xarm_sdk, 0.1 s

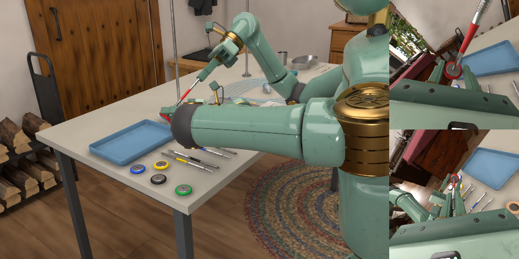R 589 -130 234, 38 72 -58, 66 -65 -38, 7. L 645 -20 145, 98 20 -7, 8 -66 -74, 44. Camera 108 762 536, 45 -78 -42, -88 -48 -5
right.set_servo_cartesian([589.1, -130.0, 233.5, -146.8, -46.0, 20.0])
right.set_gripper_position(53)
left.set_servo_cartesian([645.4, -20.1, 145.2, -95.4, -41.7, -74.7])
left.set_gripper_position(340)

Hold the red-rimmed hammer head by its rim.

right.set_servo_cartesian([587.9, -130.9, 234.3, -138.7, -39.1, 8.7])
right.set_gripper_position(1)
left.set_servo_cartesian([644.7, -21.3, 146.2, -95.0, -41.6, -75.2])
left.set_gripper_position(264)
